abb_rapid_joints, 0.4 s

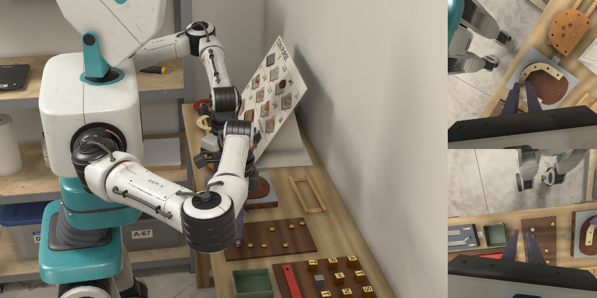R joints 101 58 -96 130 -84 88 -91, 343 -216 97, 0 0 -100, 30 95 0, 22. L joints 98 17 -99 110 95 -81 41, 356 14 64, 0 0 -100, 78 62 0, 17. Torso joints 386. Base. Camera 102 -1215 957, 17 83 -53, 98 -20 0
T_ROB_R: MoveAbsJ [100.7,58.1,-96.4,130.0,-84.2,88.4,-91.0], vmax, fine, tool0;
T_ROB_R: g_MoveTo 21.8;
T_ROB_L: MoveAbsJ [98.0,16.5,-99.4,110.2,95.1,-80.7,40.9], vmax, fine, tool0;
T_ROB_L: g_MoveTo 17.5;
Set_torso [386.1];
Set_base [0.0,0.0,0.0];

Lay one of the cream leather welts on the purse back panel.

T_ROB_L: MoveAbsJ [97.0,16.3,-100.3,110.1,93.8,-80.0,41.2], vmax, fine, tool0;
T_ROB_L: g_MoveTo 0.5;
Set_base [-0.1,0.0,0.0];
